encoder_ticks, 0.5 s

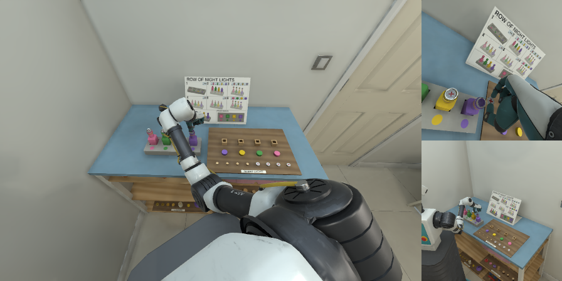R joints 33 -9 86 -36 -93 41, 560 -246 163, -1 0 -100, 67 -74 0, 6, tips 18 31 106, 18 61 108, 7 44 64, -10 41 58, -22 41 52. Torso joints 440. Base. Head -32 49. Camera 60 -43 680, 56 -34 -76, -52 -85 0
2422,1945,3030,1641,994,2512,6,18,31,106,18,61,108,7,44,64,-10,41,58,-22,41,52,440,0,0,2048,1689,2605

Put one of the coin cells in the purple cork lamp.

2429,1938,3000,1636,1013,2529,0,19,34,104,19,56,106,7,45,64,-10,41,58,-21,41,52,440,0,0,2048,1689,2605
